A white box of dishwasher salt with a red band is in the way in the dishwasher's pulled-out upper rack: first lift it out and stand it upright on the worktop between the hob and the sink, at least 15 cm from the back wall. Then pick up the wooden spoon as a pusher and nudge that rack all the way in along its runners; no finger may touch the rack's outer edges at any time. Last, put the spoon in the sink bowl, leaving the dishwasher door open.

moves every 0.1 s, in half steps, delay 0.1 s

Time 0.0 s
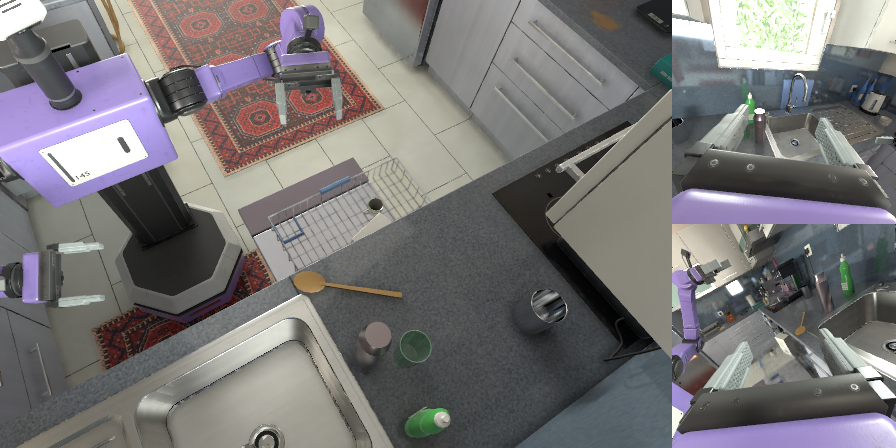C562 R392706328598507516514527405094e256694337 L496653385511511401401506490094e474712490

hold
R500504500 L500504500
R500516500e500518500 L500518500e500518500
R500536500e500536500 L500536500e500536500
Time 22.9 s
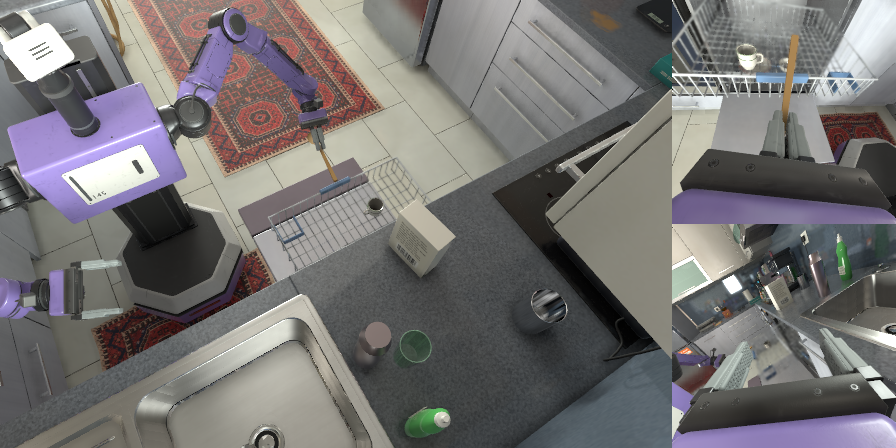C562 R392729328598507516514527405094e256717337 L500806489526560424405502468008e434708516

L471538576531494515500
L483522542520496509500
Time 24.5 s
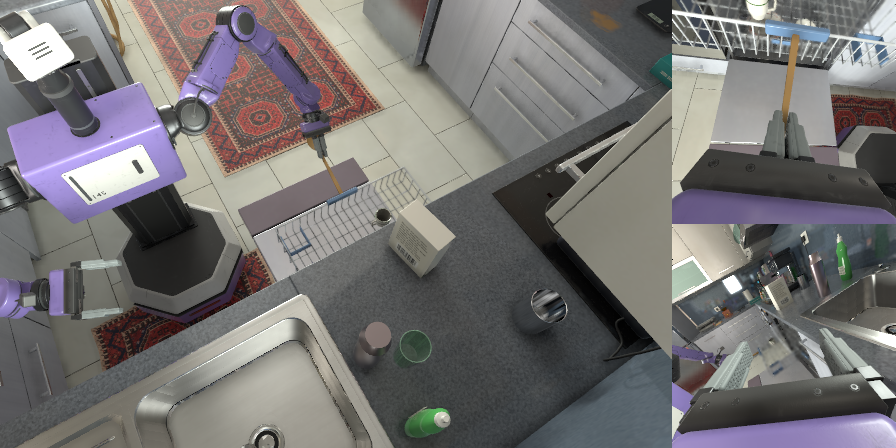C562 R392729328598507516514527405094e256717337 L507811472530573439410500456008e442702511

R500500500 L541500369498482500500
L541498369498482500500
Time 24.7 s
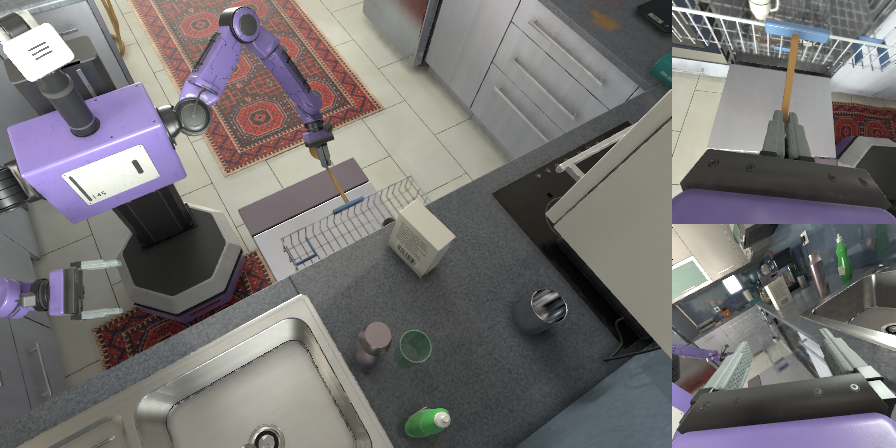C562 R392729328598507516514527405094e256717337 L510811465532573440412500453008e445703510

L541498369498484500500
L541498369498484498500
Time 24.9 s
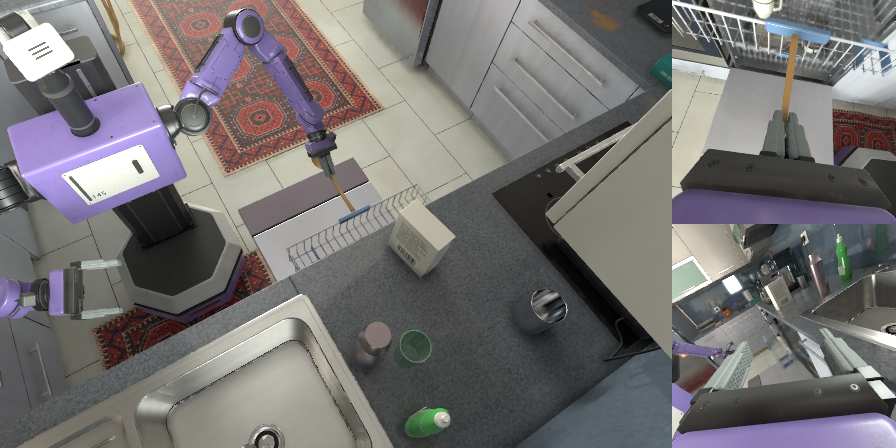C562 R392729328598507516514527405094e256717337 L514811453535573442415500448008e448704508

L541498367498484498500
L541498367498484498500
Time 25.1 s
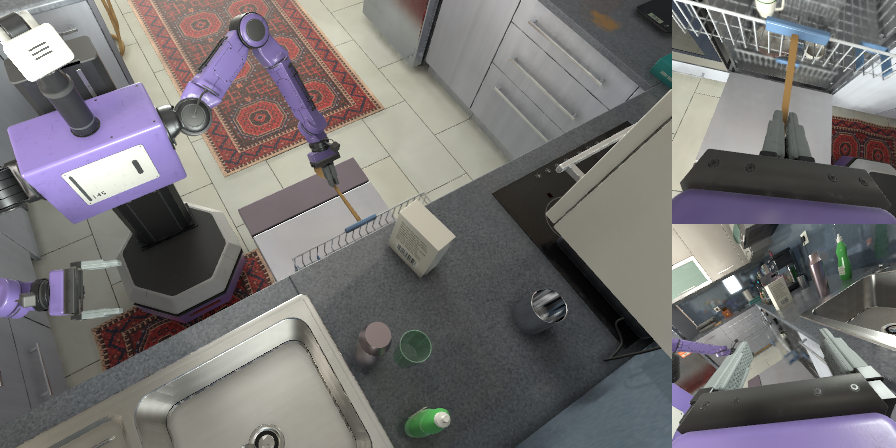C562 R392729328598507516514527405094e256717337 L516811446537573443417500445008e452706507

L543498366498482498500
L543498368500484498500
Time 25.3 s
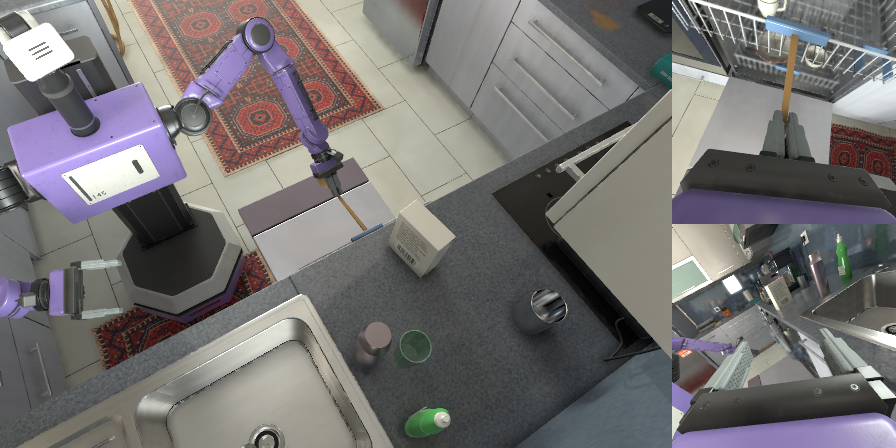C562 R392729328598507516514527405094e256717337 L519811436540573445419500441008e456709505

L543498368500484498500
L542498373500484498500
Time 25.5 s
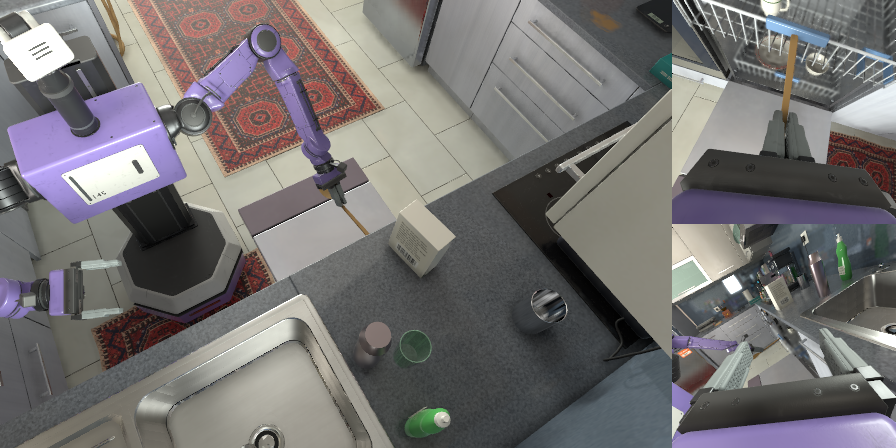C562 R392729328598507516514527405094e256717337 L524811424544573448423500436008e461713502

L538498385498486500500
L534498405498490500500
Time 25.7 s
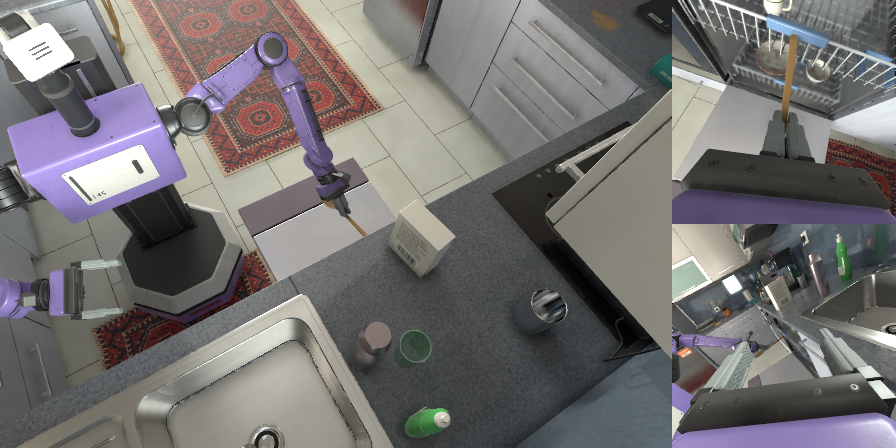C562 R392729328598507516514527405094e256717337 L526811417545573449425500434008e466717498

L526498430498494498500
L518498454
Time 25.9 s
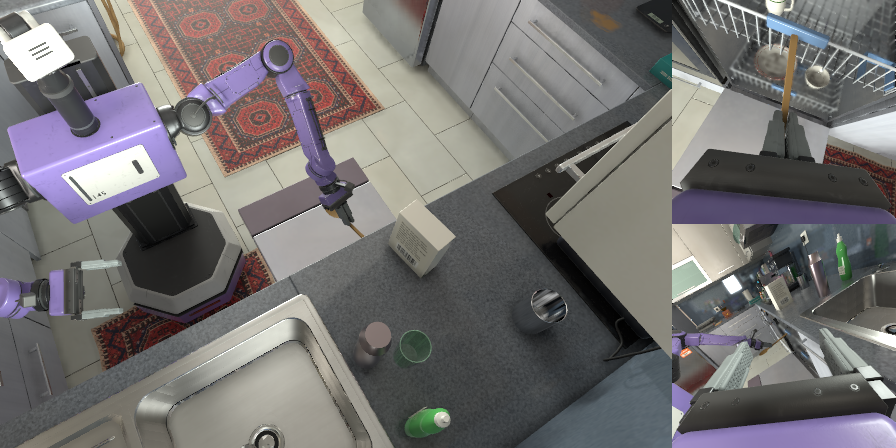C562 R392730328598507516514527405094e256717337 L528811410547573450427500432008e469720495

L510496474
hold
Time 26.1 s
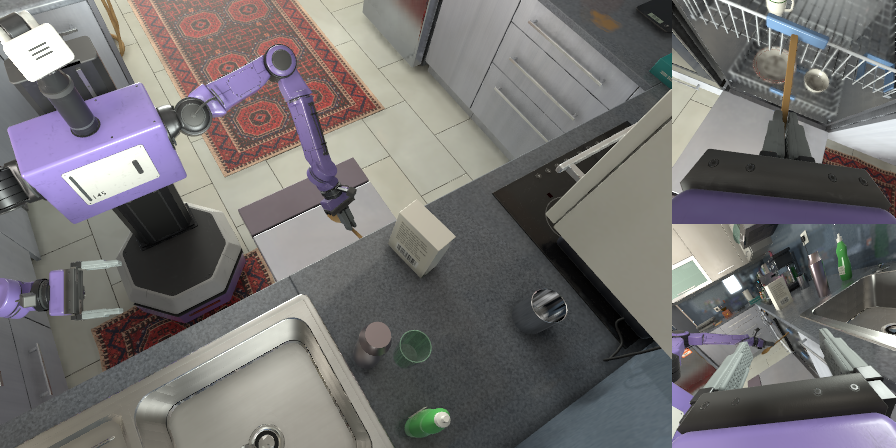C562 R392729328598507516514527405094e256717337 L529811408547573450427500432008e470721494

L501498494500500500500
L502498498
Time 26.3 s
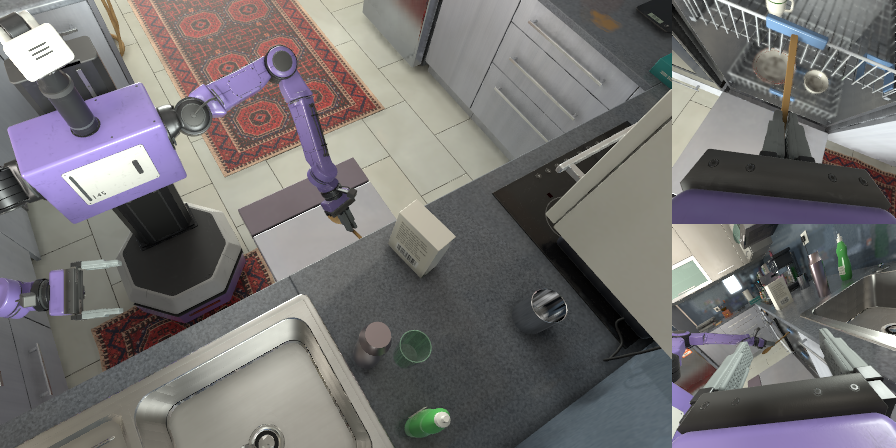C562 R392729328598507516514527405094e256717337 L529811407547573450427500431008e470721494

hold
hold
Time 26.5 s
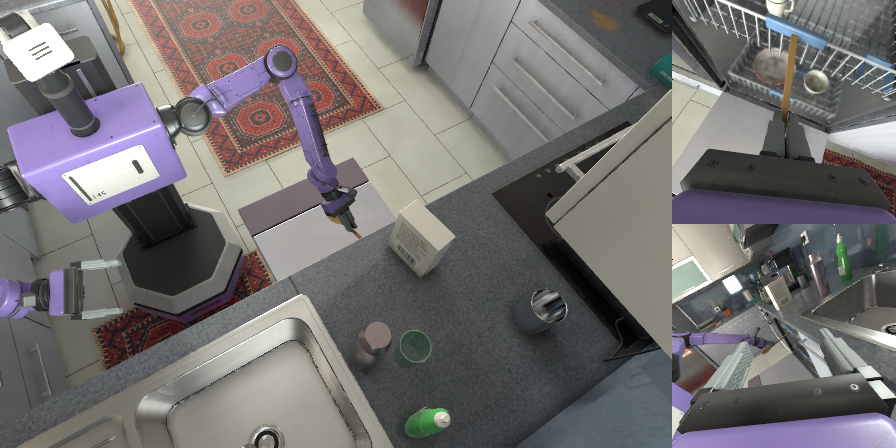C562 R392729328598507516514527405094e256717337 L529811407547573450427500431008e471721494

hold
hold
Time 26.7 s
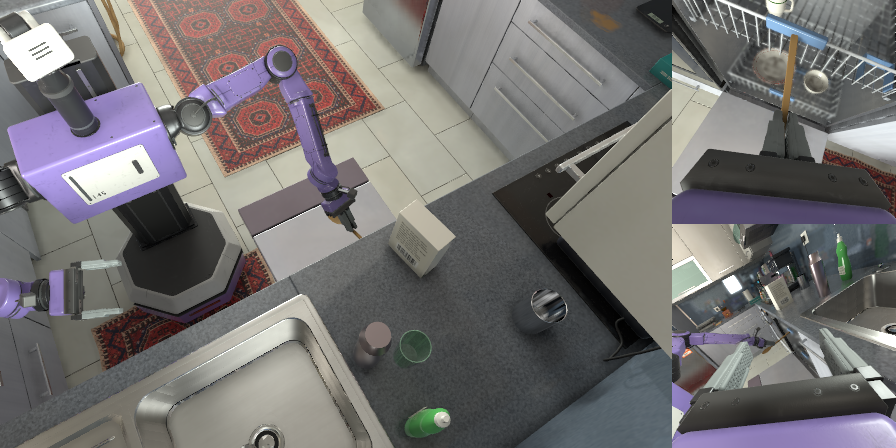C562 R392729328598507516514527405094e256717337 L529811407547573450427500432008e471721494

L503500495
L505500493
L506500489
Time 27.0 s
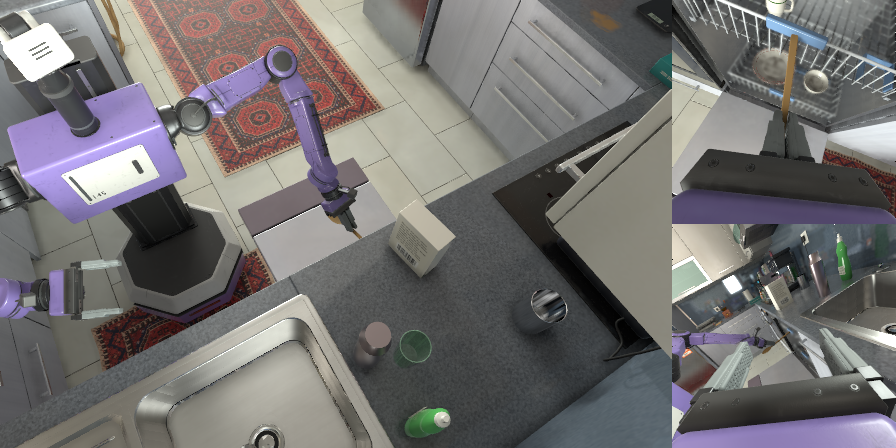C562 R392729328598507516514527405094e256717337 L530811407547573450427500432008e471722494

L506500489
L508500488
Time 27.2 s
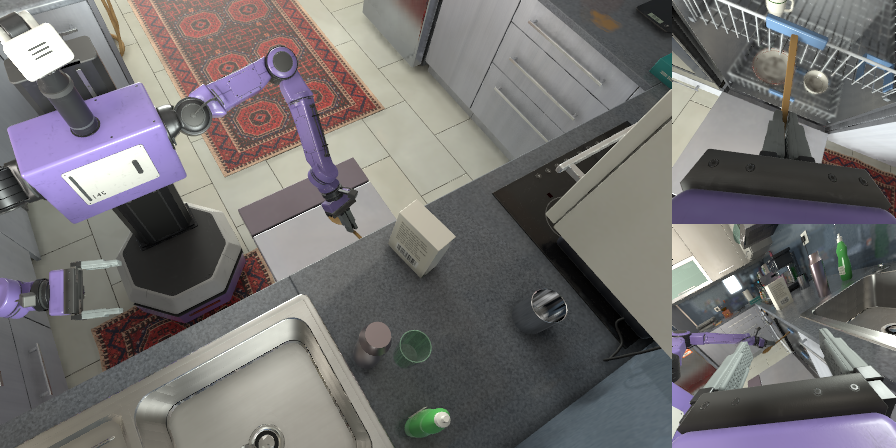C562 R392729328598507516514527405094e256717337 L530811406547573450427500432008e471722493

L508500488
L508500486
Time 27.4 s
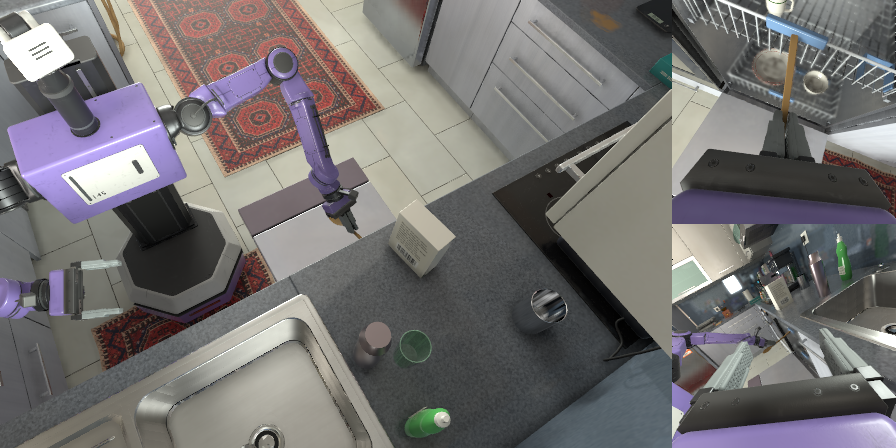C562 R392729328598507516514527405094e256717337 L530811406547573450427500432008e472722493

L508500486
L508500486
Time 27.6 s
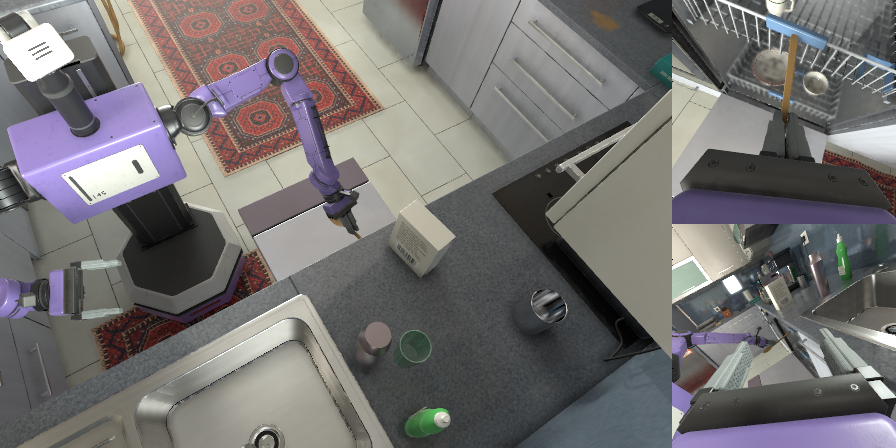C562 R392729328598507516514527405094e256717337 L531811405547573450427500431008e472723492

L506500489
L500500500
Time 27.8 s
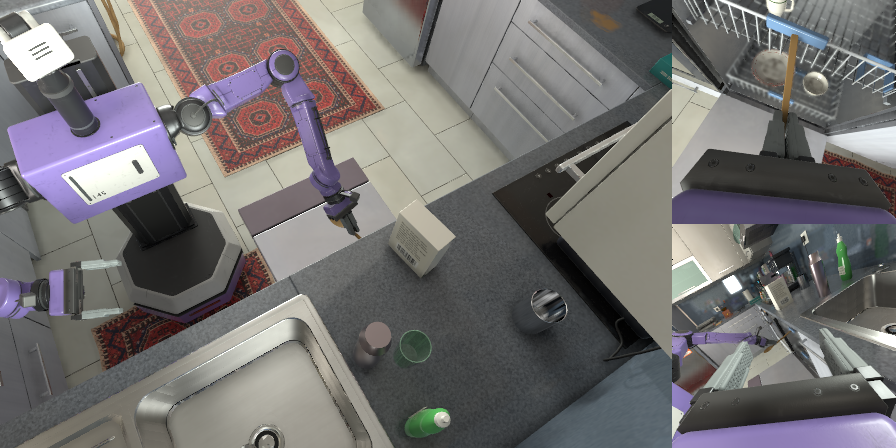C562 R392729328598507516514527405094e256717337 L531811404547573450427500431008e472723492

hold
hold
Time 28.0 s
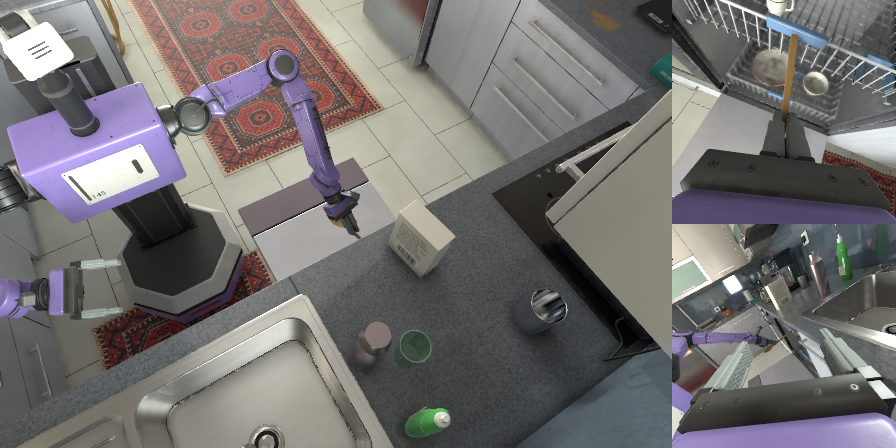C562 R392729328598507516514527405094e256717337 L531811404547573450427500431008e472723492

hold
hold
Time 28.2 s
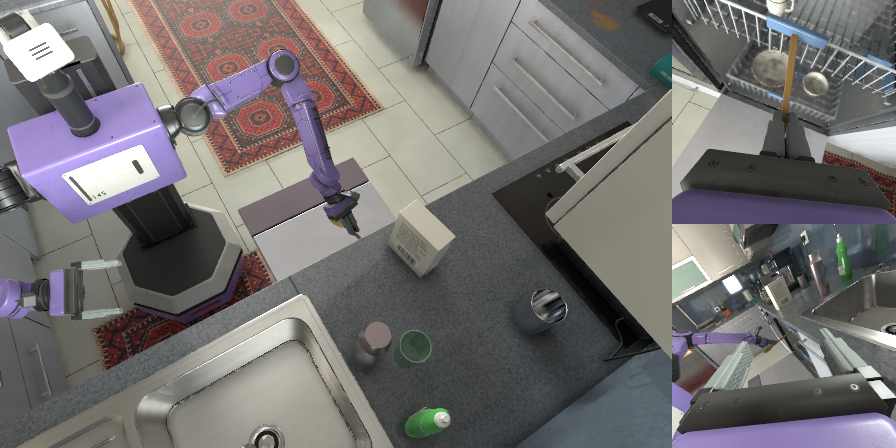C562 R392730328598507516514527405094e256717337 L531811404547573450427500431008e472723492

hold
L492492526503494504500
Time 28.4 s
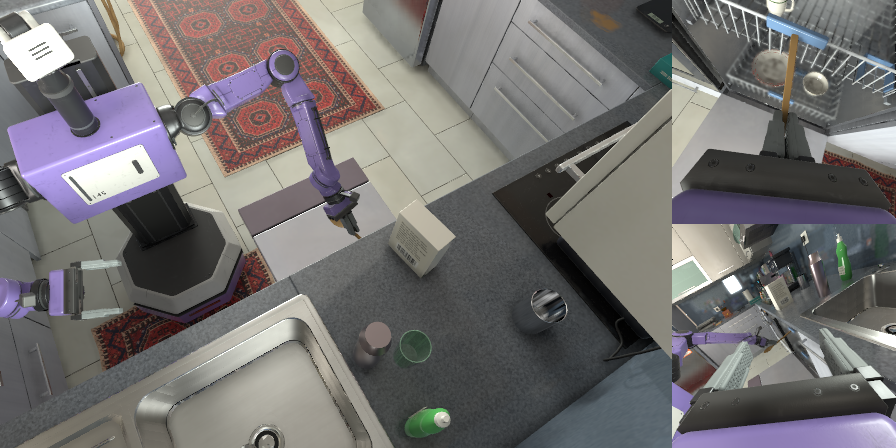C562 R392729328598507516514527405094e256717337 L531811404547573450427500431008e472723492

L485484553508486509500
L474468592513474516500
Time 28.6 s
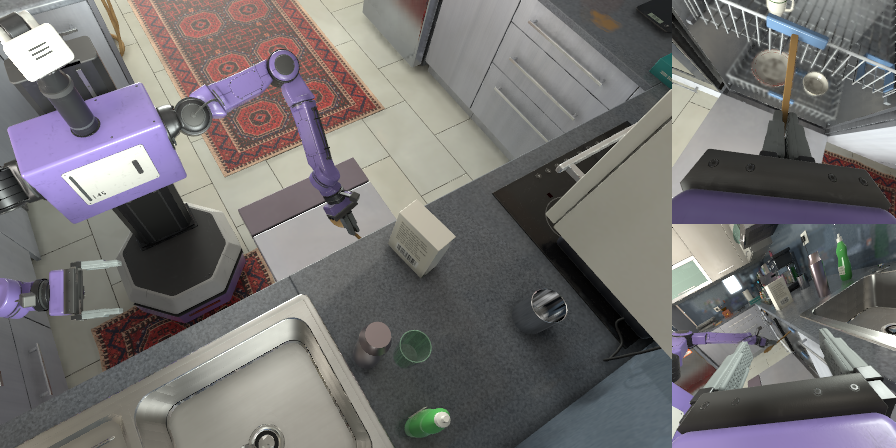C562 R392730328598507516514527405094e256717337 L531811405547573451428500431008e471722493

L463448610516468520500
L456420603516468520500e431410547
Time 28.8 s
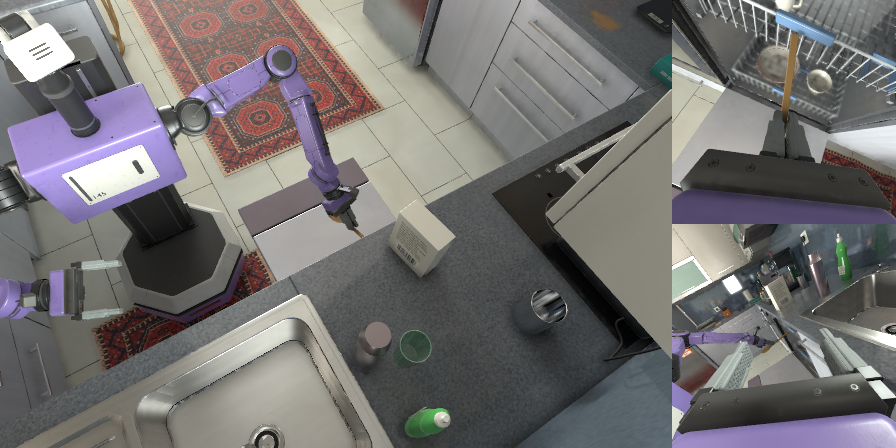C562 R392730328598507516514527405094e256717337 L528808414547578458434499424008e467717497

L452396584513470516500e424406542
L452374547510478510500e425412534
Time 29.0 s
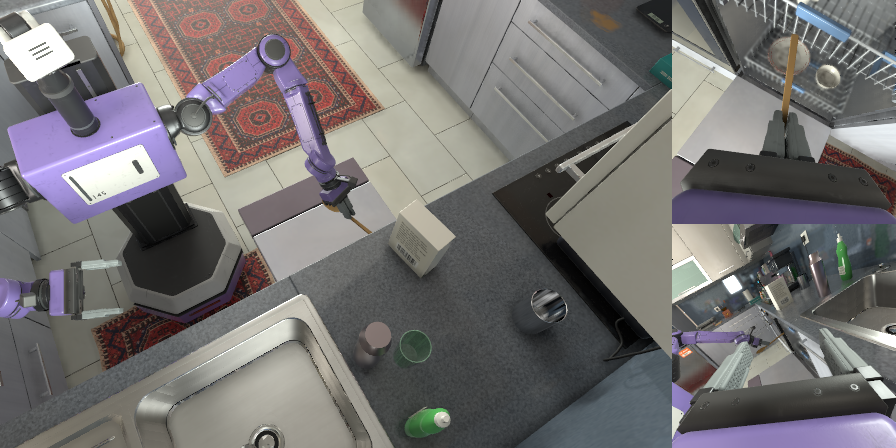C562 R392729328598507516514527405094e256717337 L525801422547581465441499419008e462710500

L453360519505482507500e426424528
L455354498503488504500e431438523
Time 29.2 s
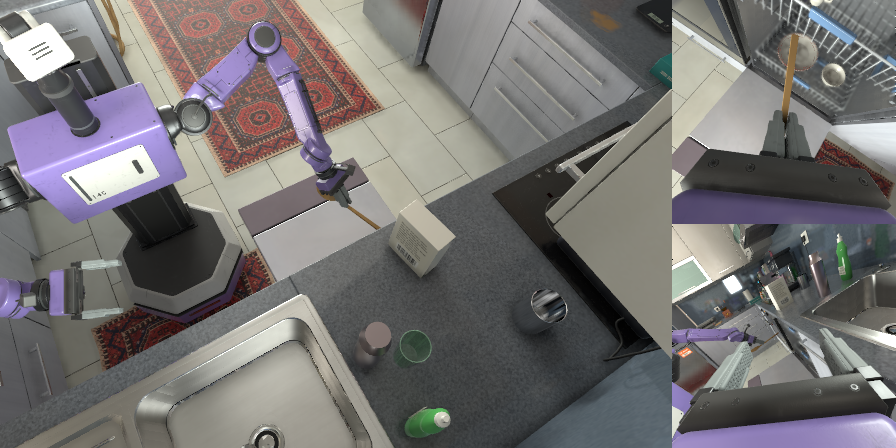C562 R392729328598507516514527405094e256717337 L522793424547582468445500417008e456704503

L457350489500490502500e434450520
L458350479
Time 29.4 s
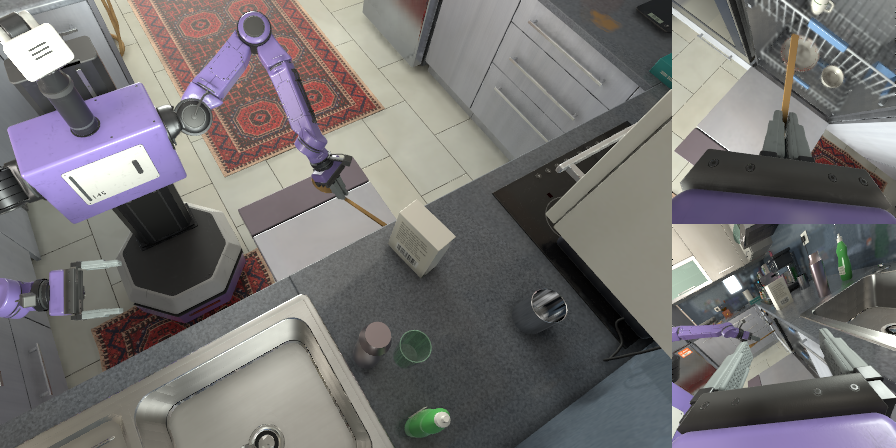C562 R392730328598507516514527405094e256717337 L518779424548583471448500414008e451699504

L458350471498500498500e456496524
L461354454497508496500e481528528
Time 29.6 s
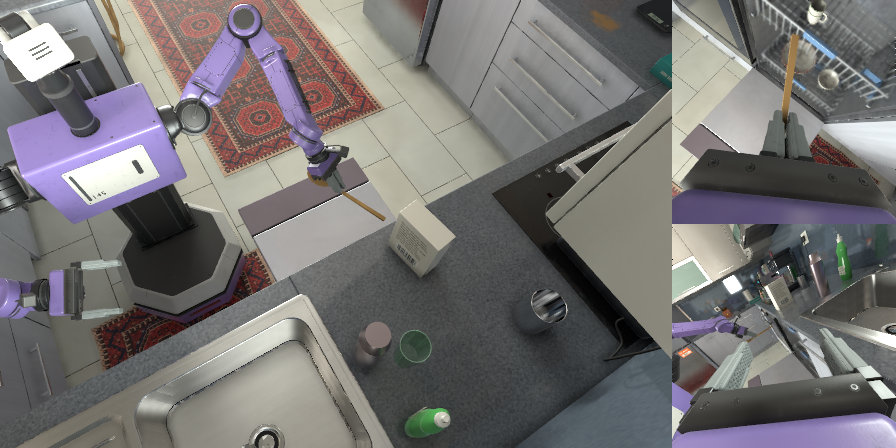C562 R392729328598507516514527405094e256717337 L516771423548583471449500414008e447697506

L465360439495518495500
L470374422493530495500
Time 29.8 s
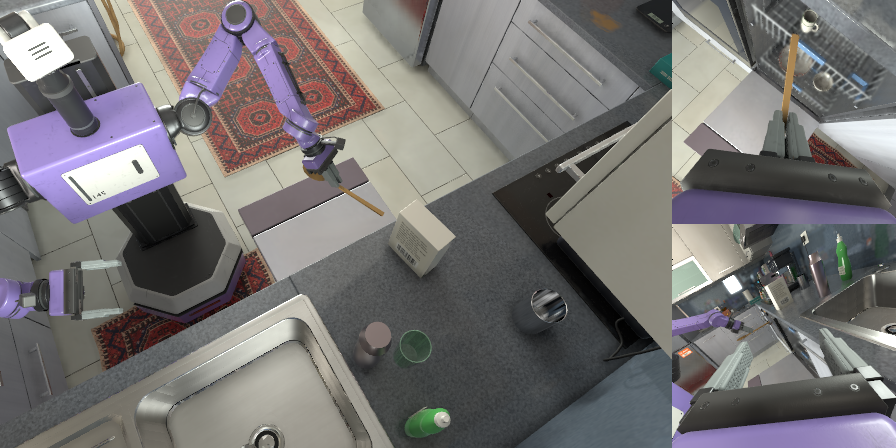C562 R392729328598507516514527405094e256717337 L512757418548582469447500415008e446700508

L473392407491540494500
L480416400489548494500
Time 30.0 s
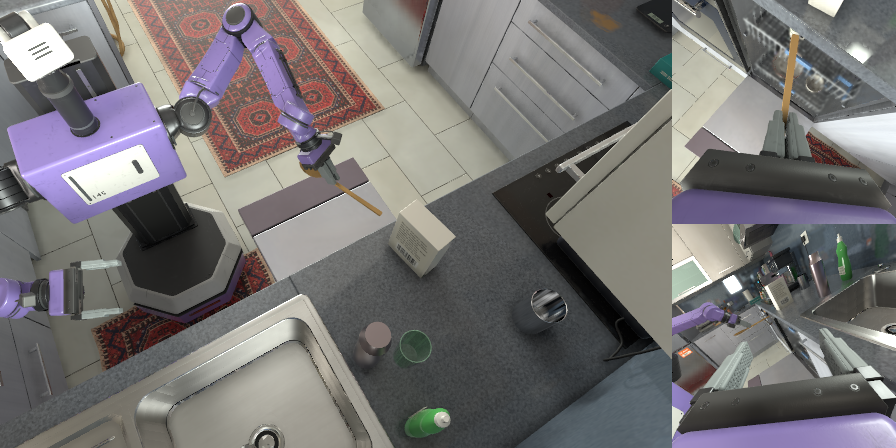C562 R392729328598507516514527405094e256717337 L510749412546581464439499420008e448703508

L486436397486552492500e566554474
L492456398486552492500e576568468
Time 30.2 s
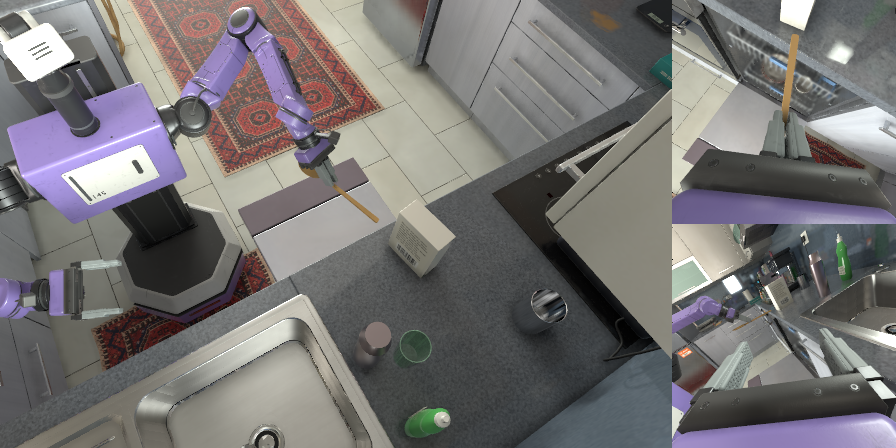C562 R392730328598507516514527405094e256717337 L509743404542579456430498429008e453705506

L492470398486552492500e580578459
L490480388488552492500e587584444
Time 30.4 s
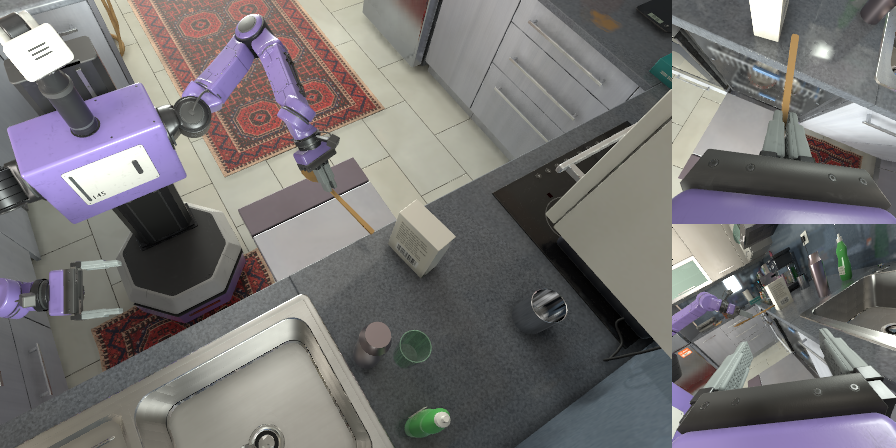C562 R392729328598507516514527405094e256717337 L509740397537577447421497439008e459711503

L482488377488552492500e590584425
L473492363490550492500e591576406
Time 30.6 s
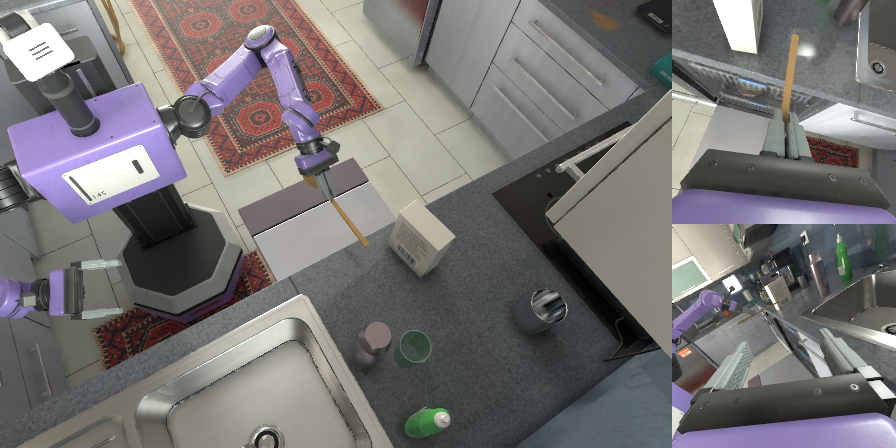C562 R392729328598507516514527405094e256717337 L508740391533575442415497448008e466718499

L465496352491546494500
L458498347491540494500
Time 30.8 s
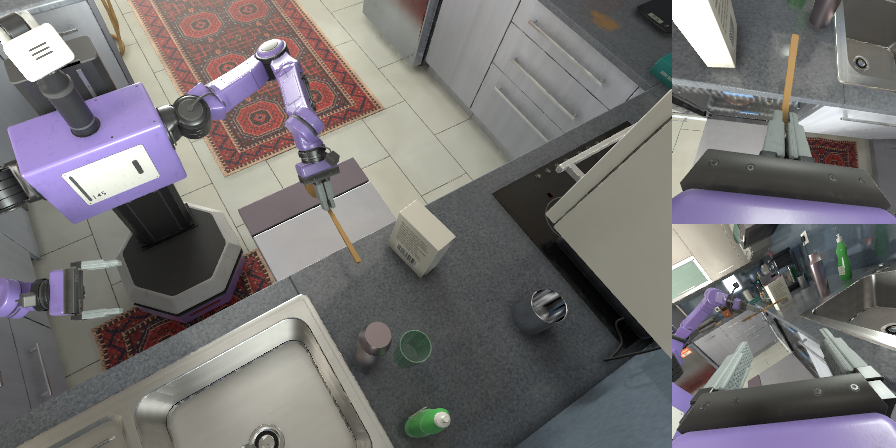C562 R392729328598507516514527405094e256717337 L507739380526573437408498460008e473723491

L454500346491534496500
L450504346493528495500
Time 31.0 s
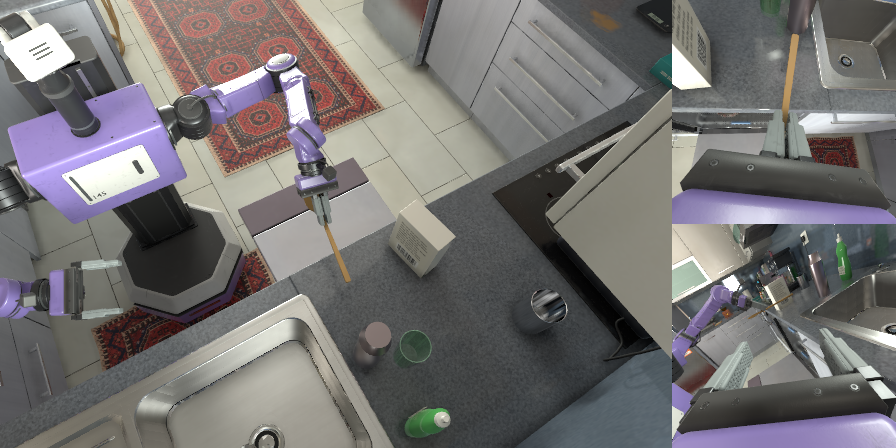C562 R392730328598507516514527405094e256717337 L503739366519571432404498472008e478727482

L448506349493522497500e547530368
L444508349493518497500e535522366
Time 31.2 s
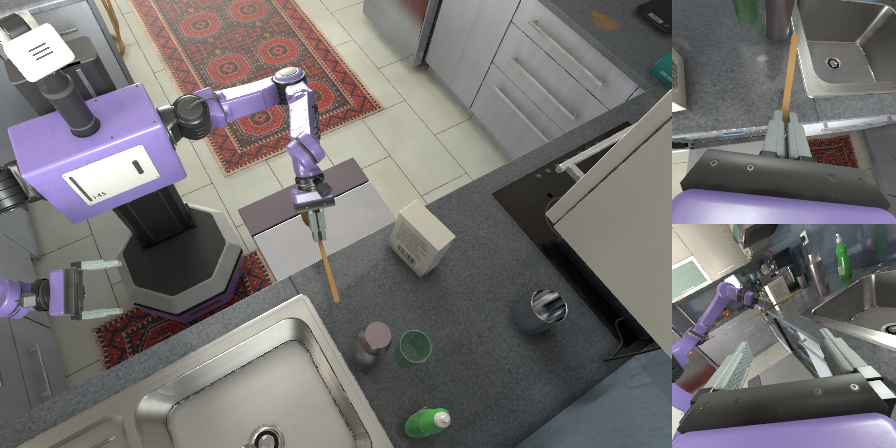C562 R392730328598507516514527405094e256717337 L500739357515570430403499477008e483729471

L445508351493514497500
L441510352495512497500
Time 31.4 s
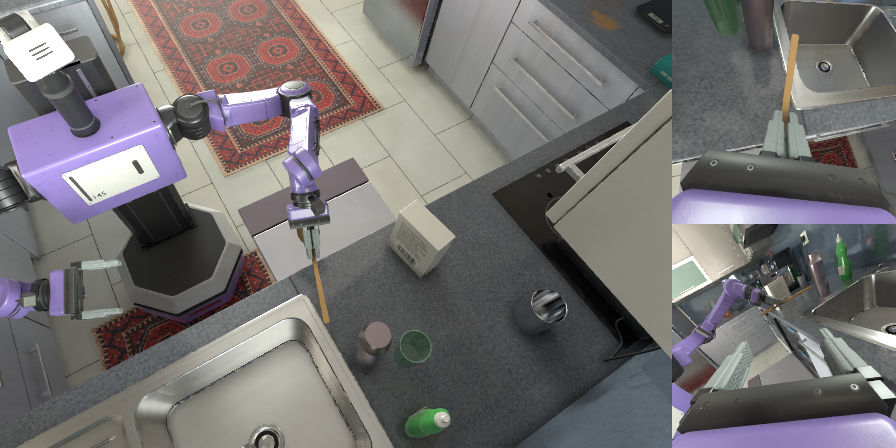C562 R392730328598507516514527405094e256717337 L496740346512569429402499482008e485731461

L441512354496510499500
L441512354496508499500
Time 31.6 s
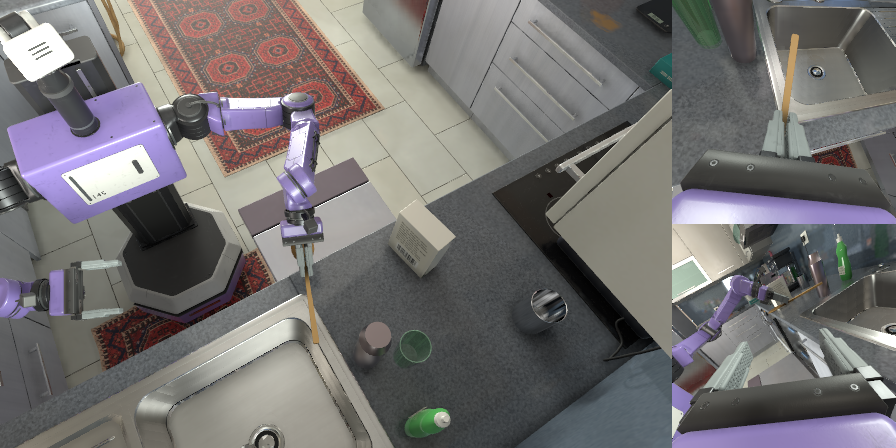C562 R392729328598507516514527405094e256717337 L491741332510568427401500486008e486732451

L439514354
L439514354498504498500
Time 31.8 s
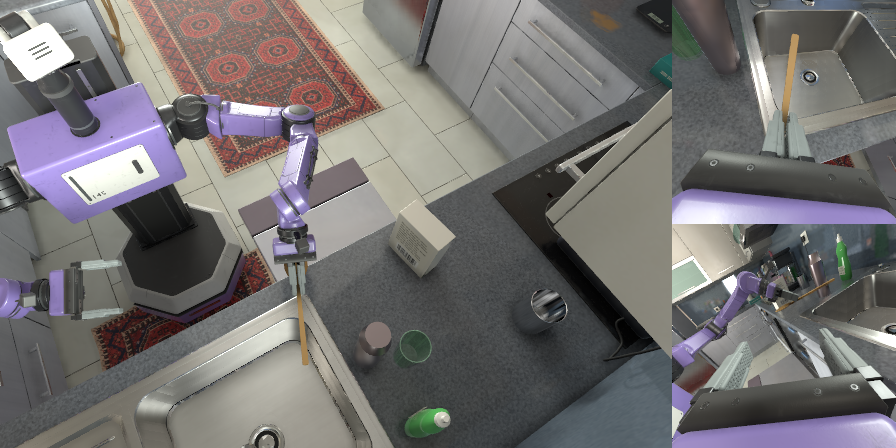C562 R392730328598507516514527405094e256717337 L488741324509568427401500488008e485732440

L440514360
L450512383498502500500
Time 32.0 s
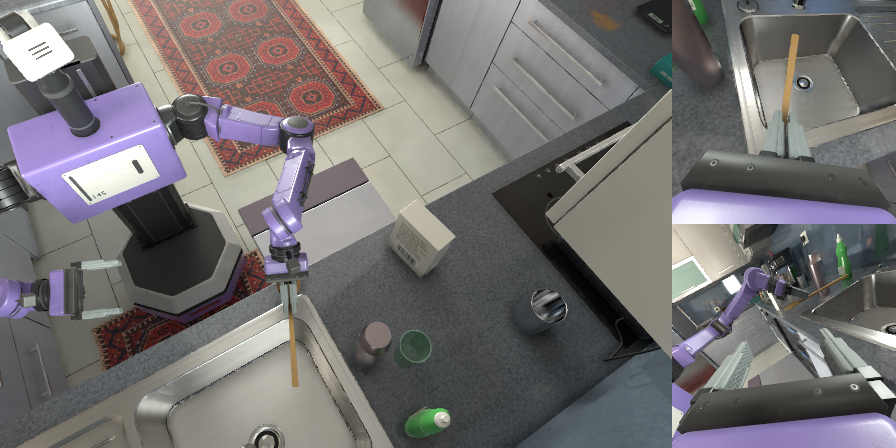C562 R392730328598507516514527405094e256717337 L482743310508568427401500490008e483732430

L462510413e469504420
L479506449e479508453
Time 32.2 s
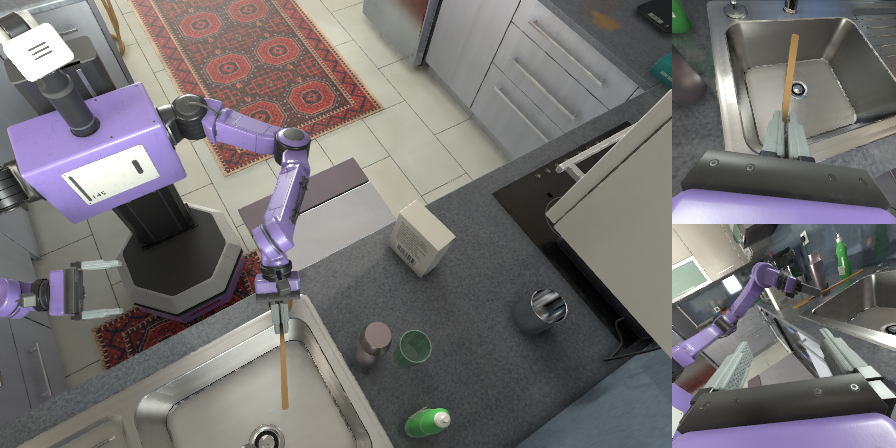C562 R392730328598507516514527405094e256717337 L479744303507568427400500490008e480732422

hold
hold
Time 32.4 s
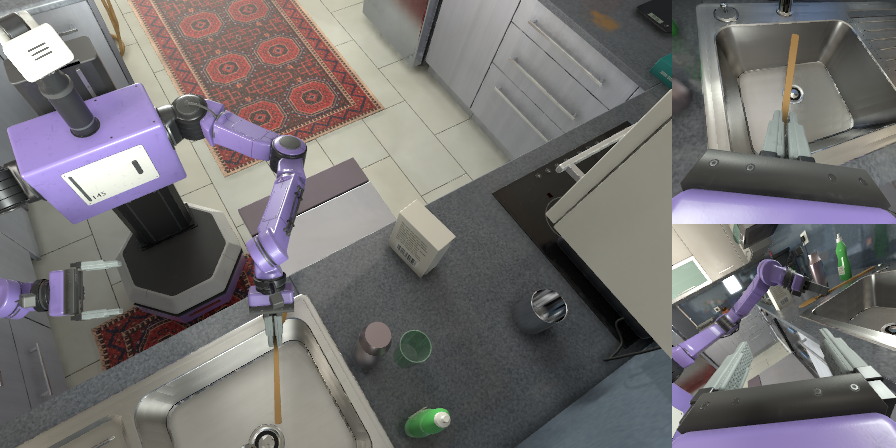C562 R392730328598507516514527405094e256717337 L478744299507567426400500490008e479732419

hold
hold
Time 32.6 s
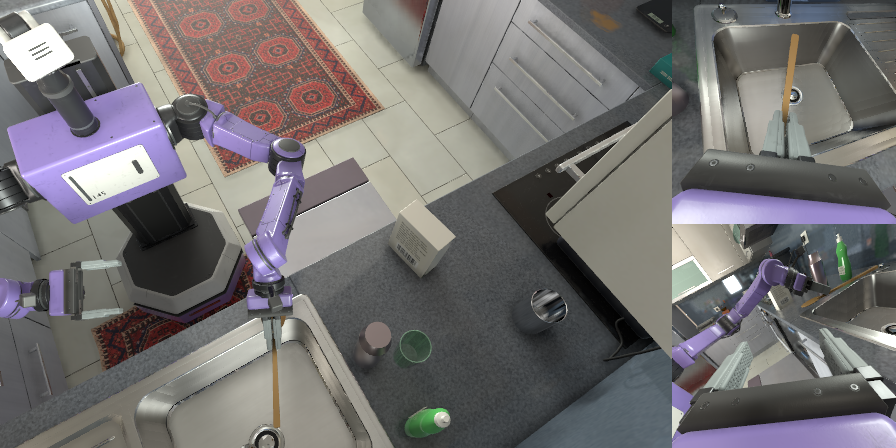C562 R392730328598507516514527405094e256717337 L478744299507567426401500490008e479733419

L507510484508494501500
L514522465517490503500
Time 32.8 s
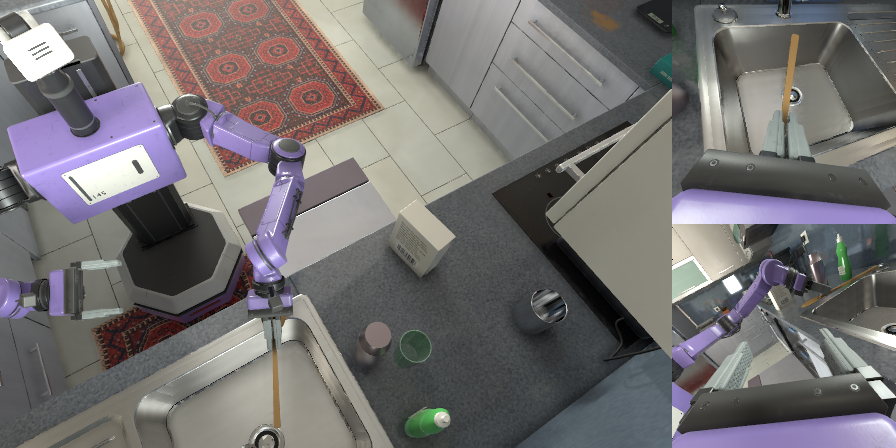C562 R392730328598507516514527405094e256717337 L478744299507567426401500490008e479732419

L526540439529484505500
L531556423536480506500
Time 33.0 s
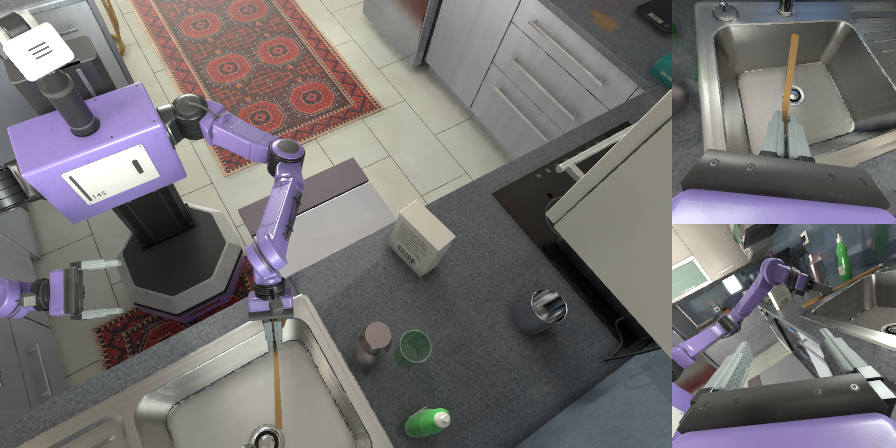C562 R392729328598507516514527405094e256717337 L479746296508570429401499487008e476731413

L531582421538478505500
L528606430533480504500
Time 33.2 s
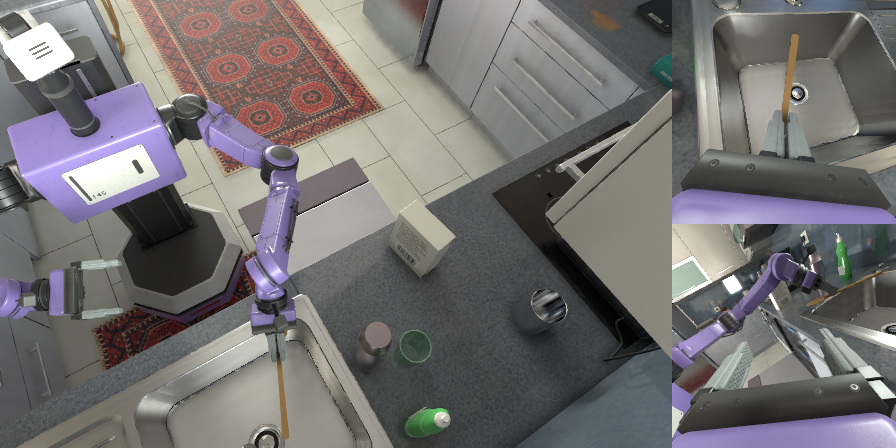C562 R392730328598507516514527405094e256717337 L481750290510577437402498483008e469728403

L520630452525484502500
L513644471
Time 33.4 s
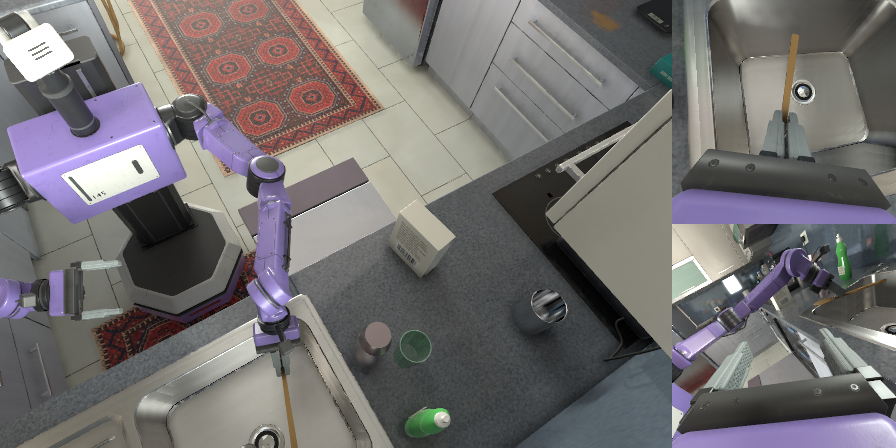C562 R392730328598507516514527405094e256717337 L483758284512583445403499477008e460727394

L506654487
L503656495
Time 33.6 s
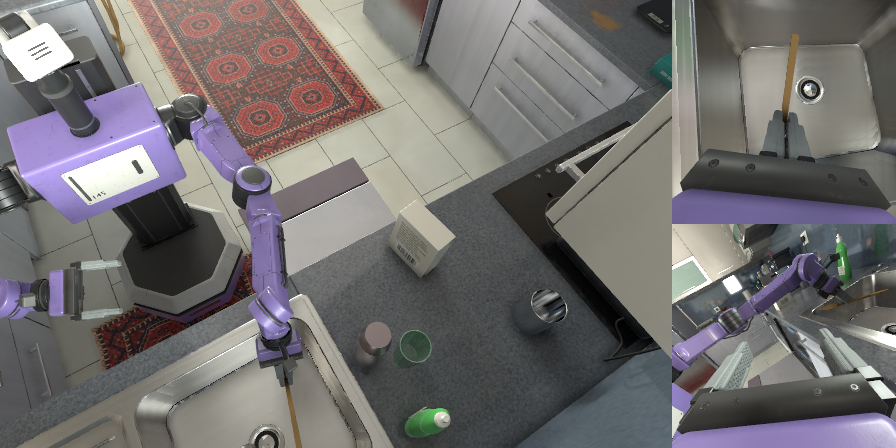C562 R392730328598507516514527405094e256717337 L484769282513585448403500475008e457731391

L502640498
L502618498
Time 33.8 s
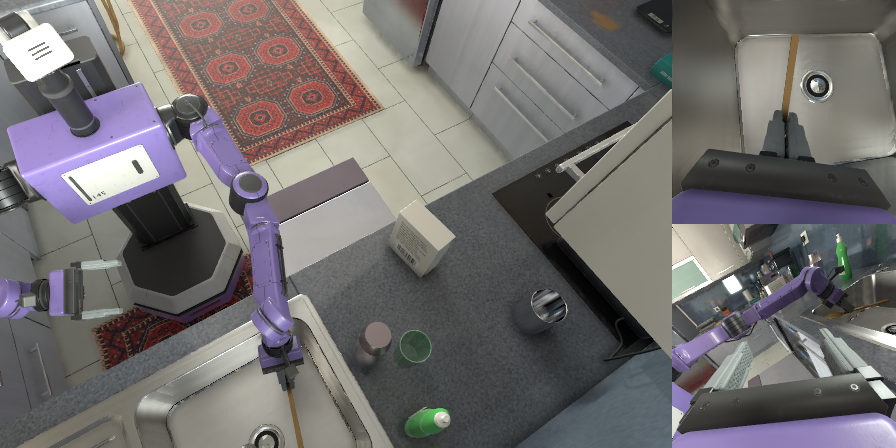C562 R392730328598507516514527405094e256717337 L485783282514585449403500474008e455736391

L500582498
L498552500
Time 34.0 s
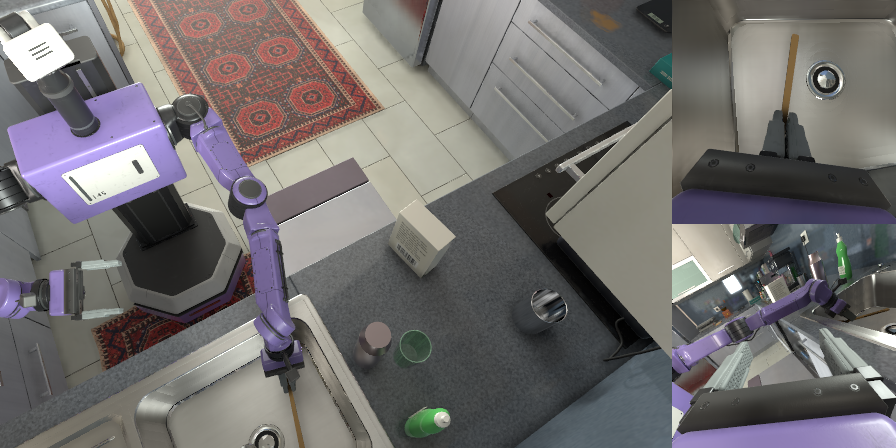C562 R392730328598507516514527405094e256717337 L485791281513585449403500474008e453740390

hold
hold
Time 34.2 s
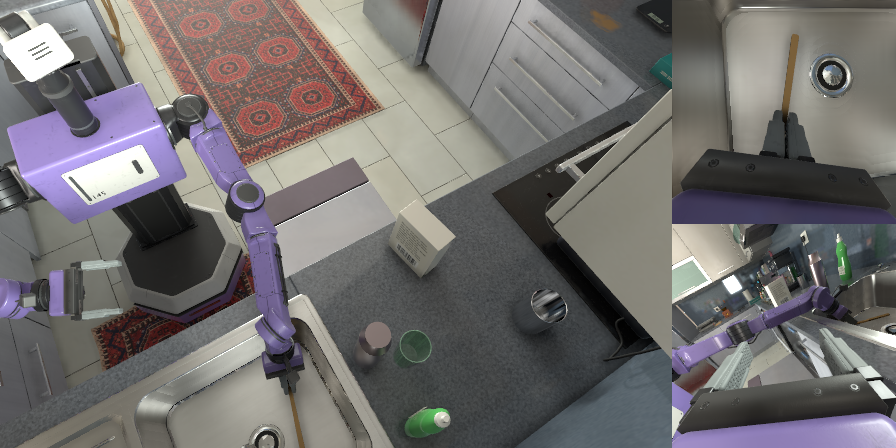C562 R392730328598507516514527405094e256717337 L485793281514585449403500474008e453741390

hold
hold
